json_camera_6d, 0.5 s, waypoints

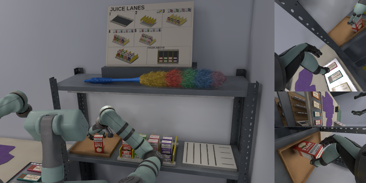R -202 239 1177, 15 60 79, -99 13 9, 52, tips 13 8 105, 18 73 106, 3 71 106. L -468 181 1064, 4 96 28, -12 29 -95, 48, tips 12 -9 104, 17 -70 105, 4 -70 105. Base. Camera 648, -4 -96 -29
{"right": {"position": [-0.202, 0.239, 1.177], "rotation": [0.046, 0.791, -0.610, -0.988, 0.127, 0.090], "gripper": 0.052, "thumb": [0.013, 0.008, 0.105], "index": [0.018, 0.073, 0.106], "middle": [0.003, 0.071, 0.106]}, "left": {"position": [-0.468, 0.181, 1.064], "rotation": [0.992, -0.003, -0.127, -0.121, 0.287, -0.950], "gripper": 0.048, "thumb": [0.012, -0.009, 0.104], "index": [0.017, -0.070, 0.105], "middle": [0.004, -0.070, 0.105]}, "base": [0.000, 0.000, 0.000]}

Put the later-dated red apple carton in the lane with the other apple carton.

{"right": {"position": [-0.202, 0.238, 1.177], "rotation": [0.046, 0.791, -0.610, -0.988, 0.127, 0.090], "gripper": 0.040, "thumb": [0.013, 0.018, 0.104], "index": [0.018, 0.064, 0.105], "middle": [0.003, 0.064, 0.105]}, "left": {"position": [-0.468, 0.180, 1.064], "rotation": [0.992, -0.003, -0.127, -0.121, 0.287, -0.950], "gripper": 0.048, "thumb": [0.012, -0.009, 0.104], "index": [0.017, -0.070, 0.105], "middle": [0.004, -0.070, 0.105]}, "base": [0.000, 0.000, 0.000]}
